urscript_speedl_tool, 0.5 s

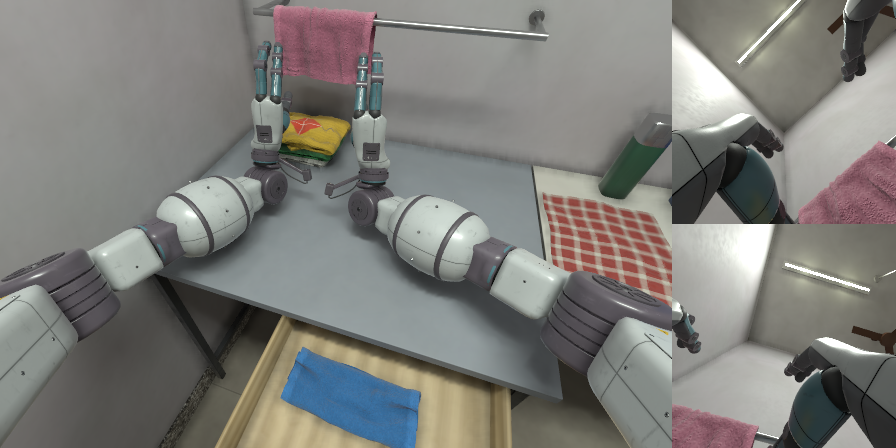R 62 282 693, 2 -46 89, -2 -89 -46, 119, tips 21 -14 152, 30 128 154, 5 130 154. L -125 284 763, 15 -47 87, 6 89 46, 119, tips 22 14 152, 30 -129 154, 6 -131 155. Base. Head 7 45. Camera 1355, 0 70 71, 100 0 0

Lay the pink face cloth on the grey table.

speedl(in_tool([0.000, 0.000, 0.000, 0.00, 0.00, 0.00]), a=5) # right
rq_move(0) # right
set_thumb([0.000, 0.000, 0.000]) # right
set_index([0.000, 0.000, 0.000]) # right
set_middle([0.000, 0.000, 0.000]) # right
speedl(in_tool([0.000, 0.000, 0.000, 0.00, 0.00, 0.00]), a=5) # left
rq_move(0) # left
set_thumb([0.000, 0.000, 0.000]) # left
set_index([0.000, 0.000, 0.000]) # left
set_middle([0.000, 0.000, 0.000]) # left
set_base([0.097, 0.006, 0.055])
set_head([0.00, 0.00])
